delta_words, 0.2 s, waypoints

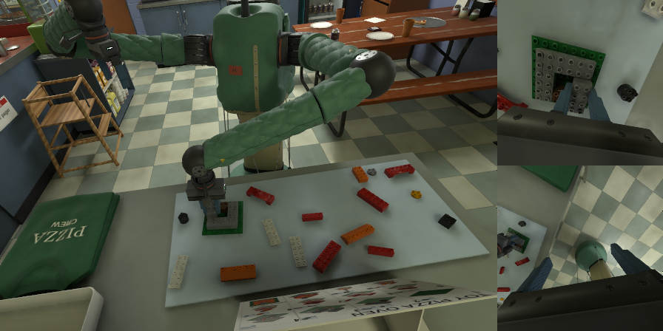R -450 330 818, 0 100 0, -73 0 68, 110. L -171 668 546, 0 100 0, -100 0 0, 30. Base. Camera 715, -5 66 75, 100 8 0

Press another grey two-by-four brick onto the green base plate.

R right 0 tipaway 0 L right 1 down 12 near 2 ccw 1 close 30 B500500500
